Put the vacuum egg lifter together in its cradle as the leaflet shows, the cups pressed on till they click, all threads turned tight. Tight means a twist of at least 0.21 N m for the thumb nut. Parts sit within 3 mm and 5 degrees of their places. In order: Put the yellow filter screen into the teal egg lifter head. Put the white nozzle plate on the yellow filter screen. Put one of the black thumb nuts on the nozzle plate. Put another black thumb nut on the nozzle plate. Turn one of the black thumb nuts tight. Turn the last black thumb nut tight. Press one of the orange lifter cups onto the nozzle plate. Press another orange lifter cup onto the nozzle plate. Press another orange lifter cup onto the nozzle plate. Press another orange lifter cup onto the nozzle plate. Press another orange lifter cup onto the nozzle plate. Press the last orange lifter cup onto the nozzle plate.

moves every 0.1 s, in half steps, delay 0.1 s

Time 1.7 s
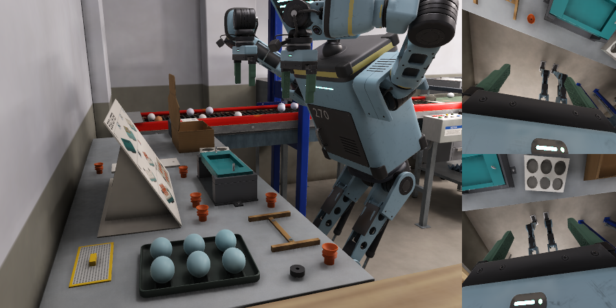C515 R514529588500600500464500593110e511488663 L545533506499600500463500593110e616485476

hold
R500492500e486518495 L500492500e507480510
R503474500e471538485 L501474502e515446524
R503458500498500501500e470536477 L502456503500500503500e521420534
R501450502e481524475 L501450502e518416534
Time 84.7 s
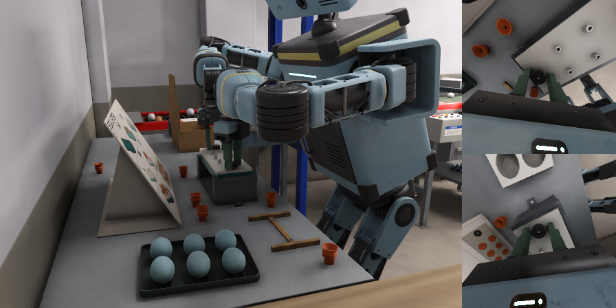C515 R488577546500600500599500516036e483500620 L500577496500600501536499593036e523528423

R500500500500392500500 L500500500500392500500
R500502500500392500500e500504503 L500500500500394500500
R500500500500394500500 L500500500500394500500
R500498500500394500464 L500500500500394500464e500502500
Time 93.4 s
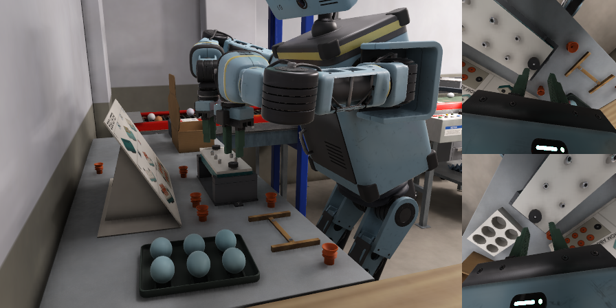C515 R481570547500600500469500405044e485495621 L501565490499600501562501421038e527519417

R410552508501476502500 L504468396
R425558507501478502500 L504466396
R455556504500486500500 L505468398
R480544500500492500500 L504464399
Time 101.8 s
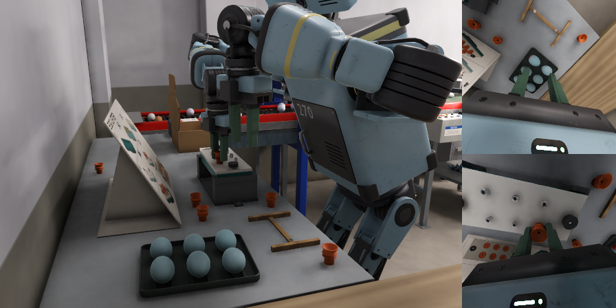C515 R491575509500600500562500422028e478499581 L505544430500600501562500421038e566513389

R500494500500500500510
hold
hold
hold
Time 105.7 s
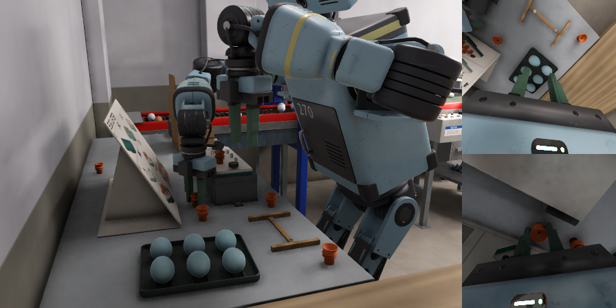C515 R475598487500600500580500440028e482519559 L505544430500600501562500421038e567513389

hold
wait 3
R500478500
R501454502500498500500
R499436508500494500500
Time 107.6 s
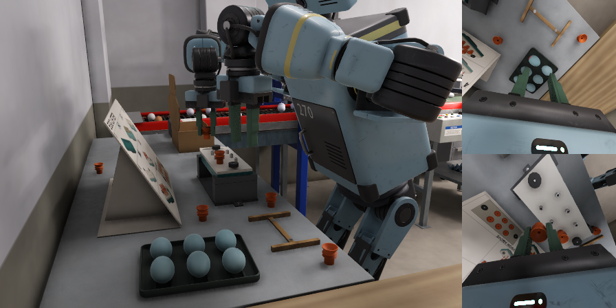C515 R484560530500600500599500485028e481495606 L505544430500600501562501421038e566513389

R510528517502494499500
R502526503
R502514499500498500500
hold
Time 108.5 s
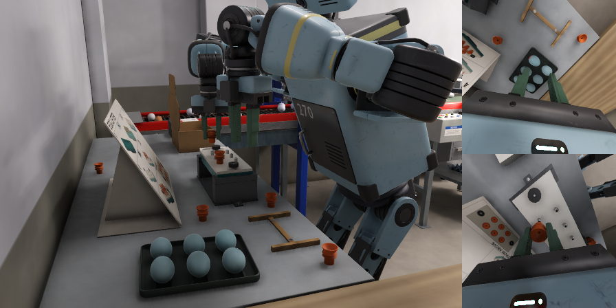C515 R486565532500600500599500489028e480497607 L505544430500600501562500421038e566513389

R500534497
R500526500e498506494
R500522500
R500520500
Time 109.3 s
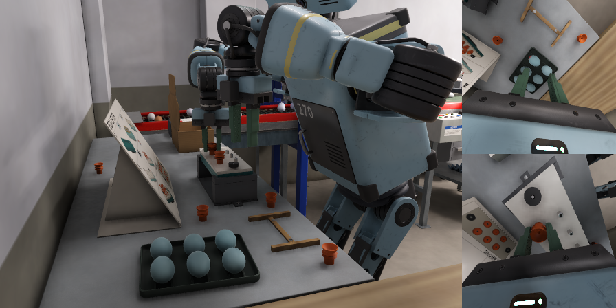C515 R486575532500600500599500489028e479502605 L505544430500600501562500421038e566513389

hold
R500516500
R500524500
R500530500
R500538500
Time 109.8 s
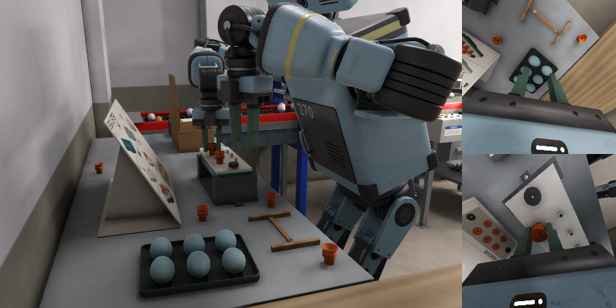C515 R486575531500600500599500489028e479502605 L506544430500600500562500421038e566513389

R500538500
R501536502
R501520502
R501504502
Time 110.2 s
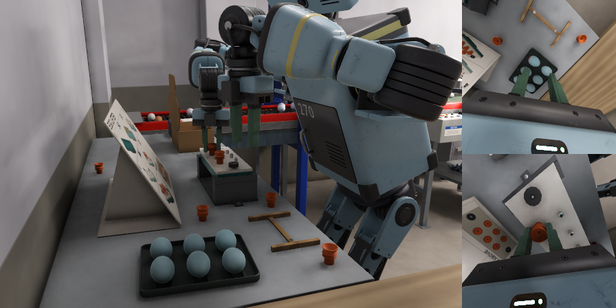C515 R486575531499600500599501489028e479502606 L506544430500600500562500421038e566513389

R500498500
R502496499
hold
hold
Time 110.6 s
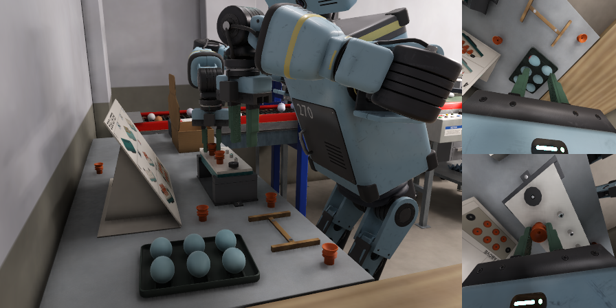C515 R486575531500600500599500489028e479502606 L505544430500600501562500421038e566513389

hold
R500496500500500500510
hold
hold
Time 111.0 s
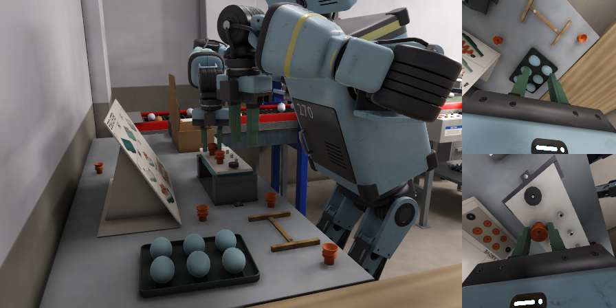C515 R486574531500600500599500489038e479502606 L505544430500600501562500421038e566513389

hold
hold
hold
R500476500 L506500475
R502452499 L515500446
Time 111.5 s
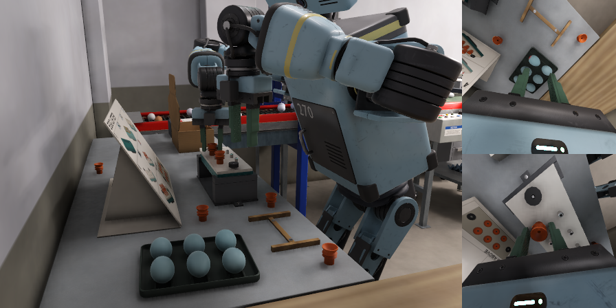C515 R485573532500600500599500489038e479501606 L505544428500600500562500421038e568513389

R510438487500494500500e508462494 L522500420
R522440473502484499506 L525502408
R541452451502476499500 L526502402
R555468433500472500500 L524500409
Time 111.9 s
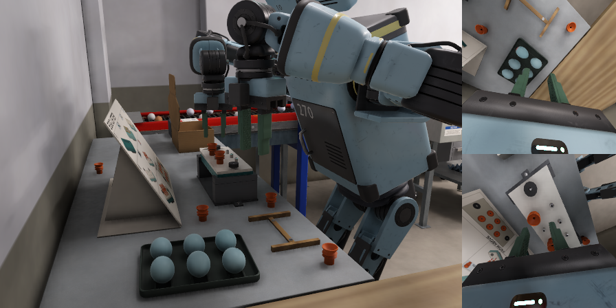C515 R490560526500600500600500499044e480494601 L511544409500600501562501421038e580515386

R564486422500468500500 L518500428e539496495
R565500420500468500500 L512500453
R565514423499470498500 L506500475
R563526424499470498500
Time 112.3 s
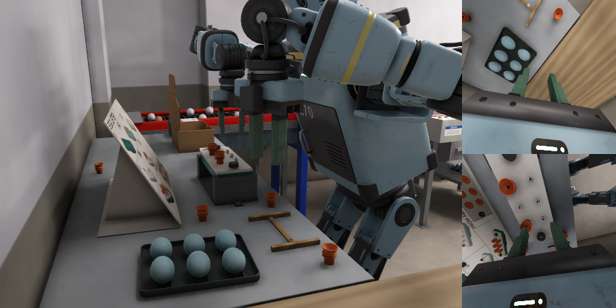C515 R504559509500600501598500522044e480493581 L514544398500600501562501421038e585514385

R560536424500468500500e513516405
R560542427498468501500e519520405
R556552432497468500500e519532415
R553560437499468498500e519540423
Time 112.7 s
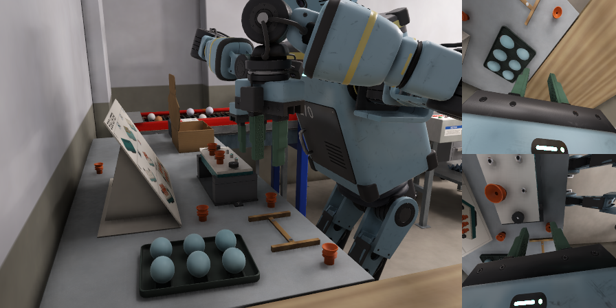C515 R515567495500600500591500542044e483496565 L514544398500600501562500421038e585515385

R545564446500470500500
R537568457500474500500
R522558473497482500500
R507544490497490500500
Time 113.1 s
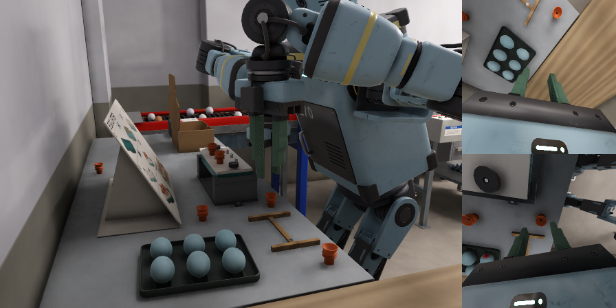C515 R524581484500600501580499560044e487505549 L514544398500600500562500421038e585515385

R502528499
R500512500
R500504500
R500502500
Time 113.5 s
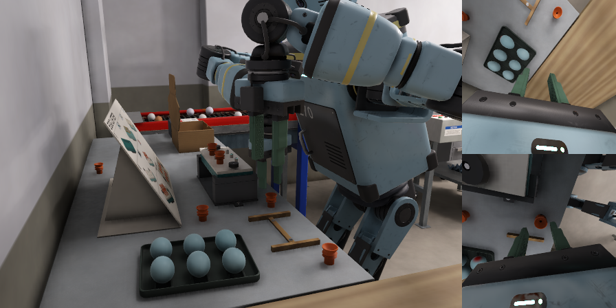C515 R525586484500600500578500562044e488509547 L514544398500600500562500421038e585515385

hold
hold
R503516500
R505532504
R505540504
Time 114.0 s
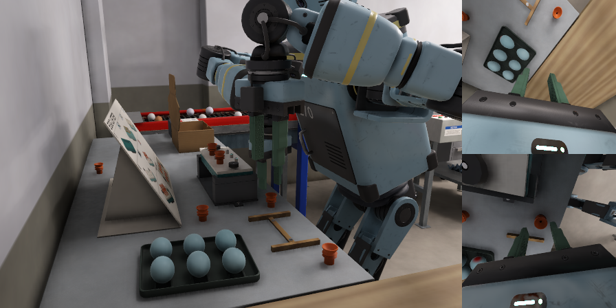C515 R525589484500600500578500562044e488511547 L514544398500600500562500421038e585515385

R503538500
R502536499
R500530500
R498520501
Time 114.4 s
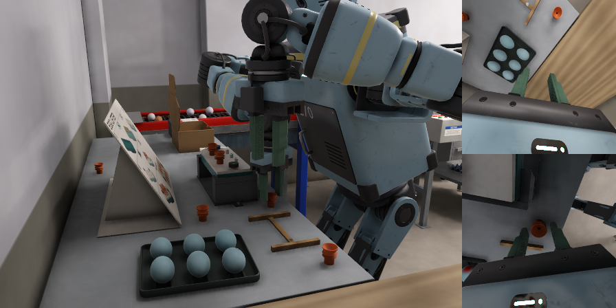C515 R525596484500600500578500562044e488516546 L514544398500600500562500421038e585515385

hold
R500502500
hold
hold
R500500500500500500460
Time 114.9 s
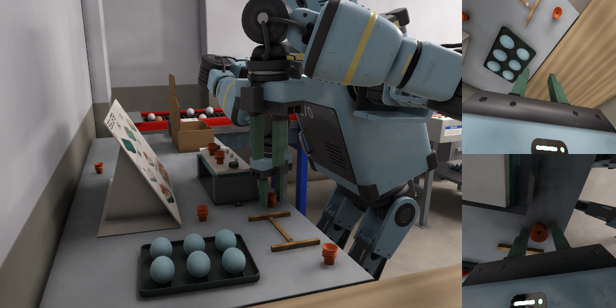C515 R525598484500600500578500562044e488516546 L514544398500600500562500421038e585515385

R500500500500500500460
R500500500500500500463
hold
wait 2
R500476500
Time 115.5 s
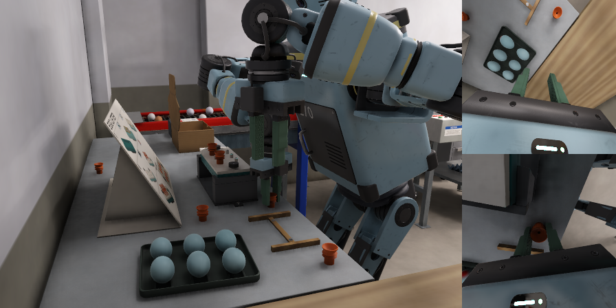C515 R525598484500600500578500562028e488516546 L514544398500600501562500421038e585515385

R500448500
R494426499500494500500
R488418501501486502500
R472412513501480502500e490448533
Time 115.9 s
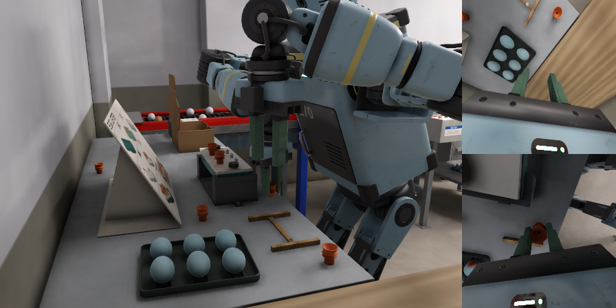C515 R525587484500600500576500565028e487509548 L514544398500600501562500421038e585515385

R455412529500478500500e481448555
R441424545502476499500
R435438557502476499500
R431446565500476500500
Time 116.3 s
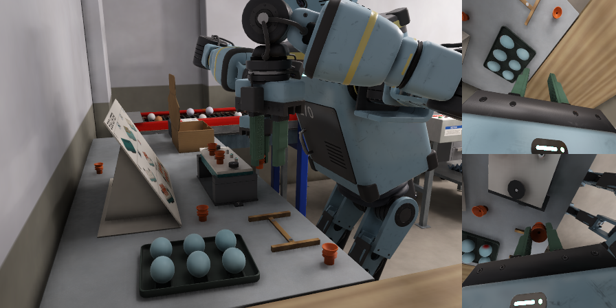C515 R515569491500600500564500577028e482500562 L514544398500600501562500421038e585515385

R432456572500476500500
R430466576501476502500
R429476579503478500500
R434490578502478499500
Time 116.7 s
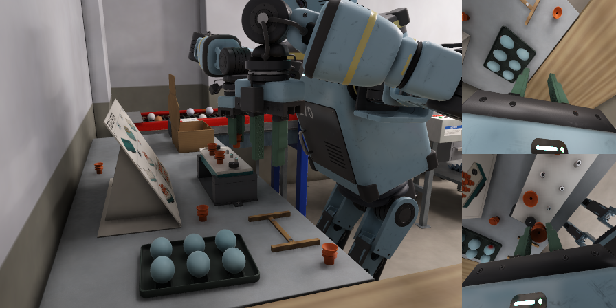C515 R502561505500600499551501586028e479498578 L514544398500600501562501421038e586515385

R442504572500478500500e497506585
R460522550501484502500e498512554
R483532523501492502500e497518522
R495528506e496516505
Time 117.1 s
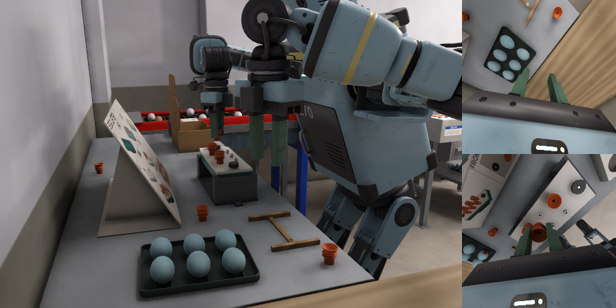C515 R490561520500600499538500592028e478500595 L514544398500600500562500421038e586515385

R497514500e498506501
hold
R500502500
hold
